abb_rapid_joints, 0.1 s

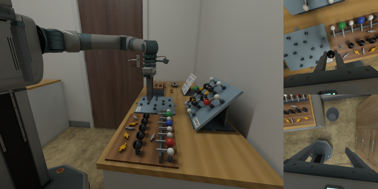R joints 121 42 -103 127 -67 83 -99, 453 -173 288, 0 0 -100, 0 -100 0, 128. L joints 91 62 -98 106 88 -82 53, 570 394 102, 0 0 -100, 16 -99 0, 31. Torso joints 658. Base. Camera 834 -285 337, -40 87 -29, 91 42 -2
T_ROB_R: MoveAbsJ [121.3,41.5,-103.3,126.7,-66.7,83.0,-98.9], vmax, fine, tool0;
T_ROB_R: g_MoveTo 128.0;
T_ROB_L: MoveAbsJ [91.3,61.7,-98.5,105.5,88.4,-82.5,53.1], vmax, fine, tool0;
T_ROB_L: g_MoveTo 31.5;
Set_torso [658.0];
Set_base [0.0,0.0,0.0];

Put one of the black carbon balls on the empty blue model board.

T_ROB_R: MoveAbsJ [121.4,41.5,-103.4,126.6,-66.6,83.0,-99.0], vmax, fine, tool0;
T_ROB_L: MoveAbsJ [92.7,67.2,-99.9,103.0,88.9,-82.2,38.5], vmax, fine, tool0;
T_ROB_L: g_MoveTo 27.8;
Set_base [0.1,0.0,0.0];
